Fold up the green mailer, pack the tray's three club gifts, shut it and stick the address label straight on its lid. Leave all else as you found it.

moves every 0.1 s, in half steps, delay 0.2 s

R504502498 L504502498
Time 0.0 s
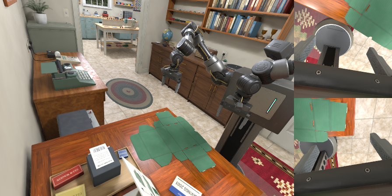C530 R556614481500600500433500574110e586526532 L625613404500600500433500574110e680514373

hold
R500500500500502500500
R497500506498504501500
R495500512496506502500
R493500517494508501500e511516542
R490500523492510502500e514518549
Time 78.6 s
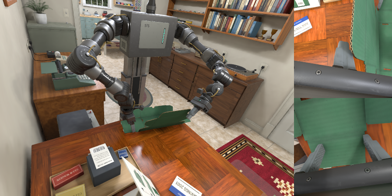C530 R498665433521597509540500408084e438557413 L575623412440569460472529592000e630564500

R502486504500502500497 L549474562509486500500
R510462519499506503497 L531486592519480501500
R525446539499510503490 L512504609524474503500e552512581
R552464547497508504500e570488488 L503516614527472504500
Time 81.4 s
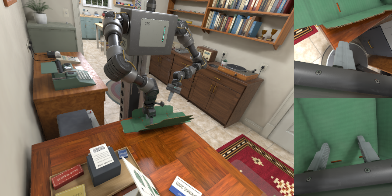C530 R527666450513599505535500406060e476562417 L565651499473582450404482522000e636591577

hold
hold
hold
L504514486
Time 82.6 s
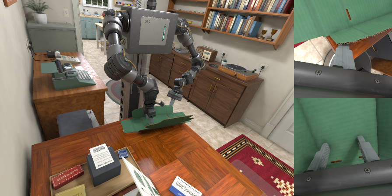C530 R527666450513599505535500406060e476561417 L569661488473583451404481522000e632593570

L504476448511502503500
L486482444514502504500
L470490443514504506500
L456502451514504506500
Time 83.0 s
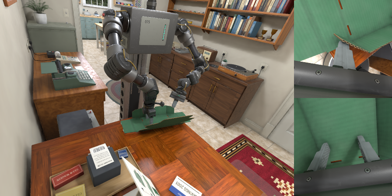C530 R527666450513599505535500406060e476561417 L569656477470585458405477522000e634592554

L449510464516504505500
L447512481516504505500
L452512494514502504500
L458514506511502503500
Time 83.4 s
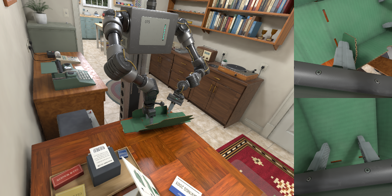C530 R527666450513599505535500406060e476561417 L560657470466588467407472522000e628593541

L466514513508502503500
L480510513
hold
L512496493497500499500
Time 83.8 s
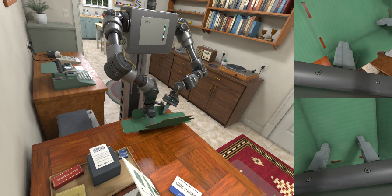C530 R527666450513599505535500406060e476561417 L552660472464589474407468521000e623595534

L529488482495498498500e522484502
L542486485492498497500
L544488493489498497500
L546488505486498496500
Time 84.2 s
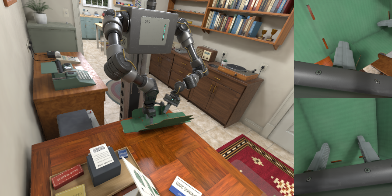C530 R527666450513599505535500406060e476561418 L557658470465589470407470521000e626594535

L543488513488498495500
L538492521491496496500
L534498523493496499500
L551504519497492506500
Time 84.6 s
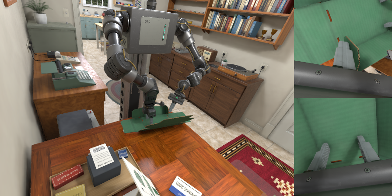C530 R527666450513599505535500406060e476561418 L566656473468587463406475522000e632592545

L569508511502488517500
L578506481511480533500
L577504448519476544500
L568506428529480541500
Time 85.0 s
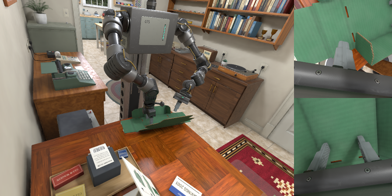C530 R527666450513599505535500406060e476561418 L577657475464584461407467515000e636589553

L556510423536488533500
L539512432536496522500e486464367
L525514444533502514500e480452364
L520514453530506509500e465450365
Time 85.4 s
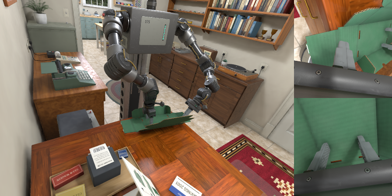C530 R527666450513599505535500406060e476561418 L590659459444579475420441492000e636582533

L516514458526506507500
L509510466519504506500
L494516480516504509500
L493516483514502509500e396478397
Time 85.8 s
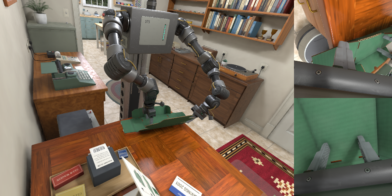C530 R527666450513599505535500406060e476561418 L593661450438578492423438484000e626574507

L506506460506498503500e412480422
L510500459506500503500e454486461
L483502480505506513500e481504490
L452508494497504524500
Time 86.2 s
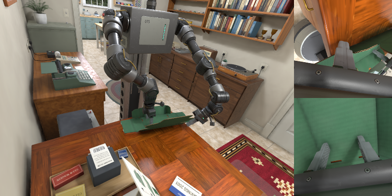C530 R527666450513599505535500406060e476561418 L593662445435576496426436480000e611570493

L450506504491498518500e523512522
L469494519490496503500e584490548
L491478525490496494500e609486569
L500480521494498494500e572496555
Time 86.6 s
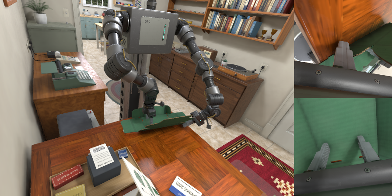C530 R527666450513599505535500406060e476561418 L585663444427568496434427483000e609572493

Le526498524
L500498500499500498500
hold
hold
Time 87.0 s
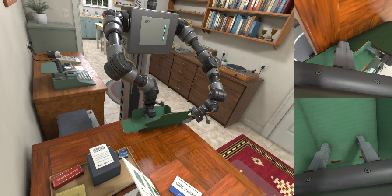C530 R527666450513599505535500406060e476561418 L585659448429571493431429485000e624570503

hold
hold
hold
L500502500
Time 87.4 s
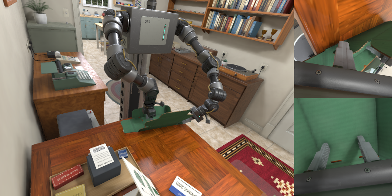C530 R527666450513599505535500406060e476561418 L584659448429570492431429485000e625570503

hold
hold
L485492515494498494500e533514546
L471480527487494484500e561526590
L458476527482492478500
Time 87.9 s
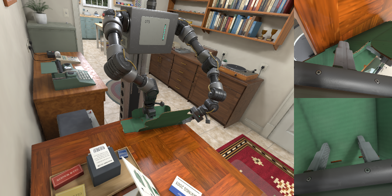C530 R527666450513599505535500406060e476561418 L584659448430571492431430485000e627571506

L443482521479492477500
L434496508482492475500
L435508493485492472500
L445516477487492471500
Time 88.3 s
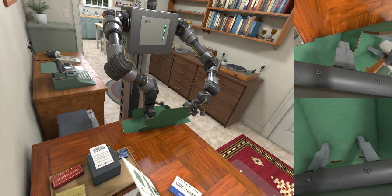C530 R527666450513599505535500406060e476561418 L574656454443579478421440489000e635577521

L456520464489492470500
L471520461491494475500
L482520466492496481500
L492516477
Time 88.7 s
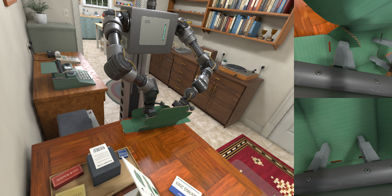C530 R527666450513599505535500406060e476561418 L564658449462587468410457489000e627581516

L498508488498498496500
L504498503502500504500
L507488521504502512500
L517484532508506519500
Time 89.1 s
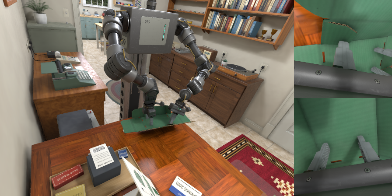C530 R527666450513599505535500406060e476561418 L562661445469588465408463489000e625582514

L527484538510508524500
L538484530510506527500
L542486521510506527500
L539490509509506522500
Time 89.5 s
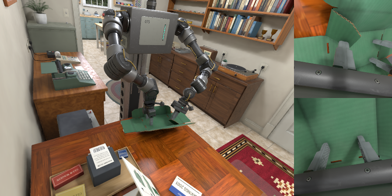C530 R527666450513599505535500406060e476561418 L566657452455584471414450490000e632579521

R498512501500500500482 L536494499509506518510e511478490
R500480500 L542496498509512509507
R497434499502500499463 L554494503507520501514
R488402499499512494500 L540484515495528487500
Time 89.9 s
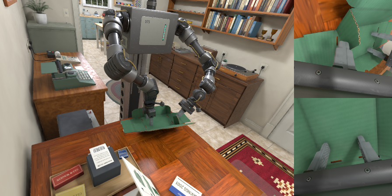C530 R527666450513599505535500406060e477561418 L574655454443579478421440490002e635577522

R472402506497526490474e459444470 L512474527479536473513
R453428514496542484500e436472477 L489468535471542463500
R435458518497556477488e409506489 L485464535471544461510
R426484523501564472500e379536503 L483466532475546461500
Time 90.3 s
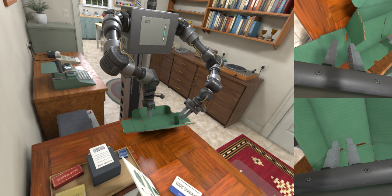C530 R525649451517599503527498404012e472552413 L581652456446583486416446508025e639570520

R428494527504564469500e353558521 L481470528480548463509
R440502532506552472500e349566539 L478478518484542470500
R453508536507538478500 L479488511491534478500
R468512537506530481500 L479492507496528484500
